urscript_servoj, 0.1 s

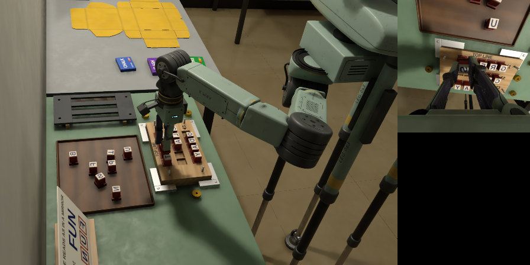R joints -63 104 82 121 74 90 -67, 628 1 112, 0 0 -100, 14 -99 0, 20. Torso joints 618. Base. Camera 881 838 879, -30 -71 -63, -95 28 14
servoj([-1.0981, 1.8188, 1.4230, 2.1180, 1.2850, 1.5665, -1.1749])
rq_move(213)
set_torso([0.618])
set_base([0.000, 0.000, 0.0000])

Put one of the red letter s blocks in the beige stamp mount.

servoj([-1.1156, 1.8691, 1.4343, 2.1631, 1.2504, 1.5180, -1.5533])
rq_move(233)
set_base([0.000, 0.000, -0.0001])
